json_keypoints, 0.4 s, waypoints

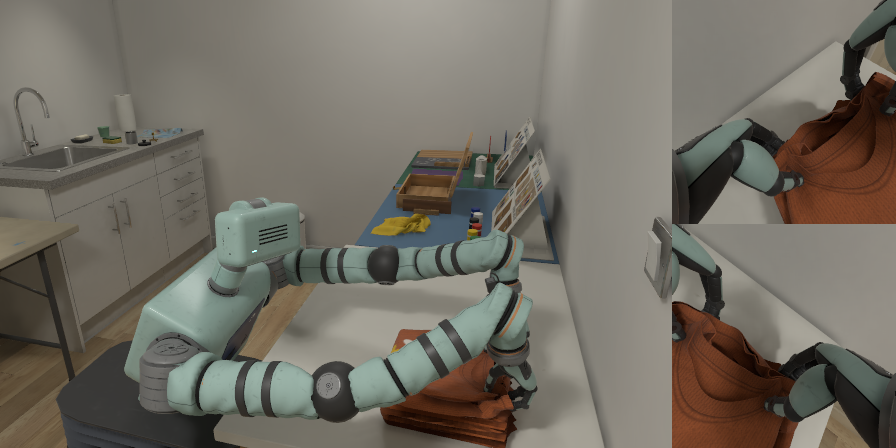R 722 -79 85, -45 23 -86, 88 0 -47, 21, tips 13 22 105, 19 55 106, 3 57 106. L 721 50 86, -46 -22 -86, -88 1 47, 21, tips 13 -23 105, 17 -56 106, 3 -57 106. Base. Camera 662 -855 690, -26 90 -35, 96 27 -3
{"right": {"points": [776.3, -106.3, 188.7, 703.7, -78.8, 94.9, 740.0, -79.0, 75.8], "thumb": [12.5, 22.1, 104.6], "index": [19.3, 54.8, 105.8], "middle": [3.2, 56.8, 105.6]}, "left": {"points": [775.6, 76.6, 189.0, 702.8, 50.1, 95.1, 738.9, 49.9, 76.0], "thumb": [12.7, -22.8, 105.1], "index": [17.5, -55.6, 106.2], "middle": [3.1, -56.7, 106.1]}, "base": [0.0, 0.0, 0.000]}

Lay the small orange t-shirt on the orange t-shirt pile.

{"right": {"points": [777.8, -105.5, 189.6, 695.6, -77.9, 100.9, 751.4, -78.1, 71.5], "thumb": [12.7, 11.7, 104.6], "index": [18.1, 66.8, 105.0], "middle": [3.7, 67.1, 105.0]}, "left": {"points": [778.3, 76.0, 189.7, 696.1, 49.6, 100.8, 751.2, 49.2, 71.7], "thumb": [12.6, -11.6, 104.3], "index": [17.4, -66.9, 105.0], "middle": [3.3, -66.6, 105.1]}, "base": [0.1, -0.1, 0.000]}
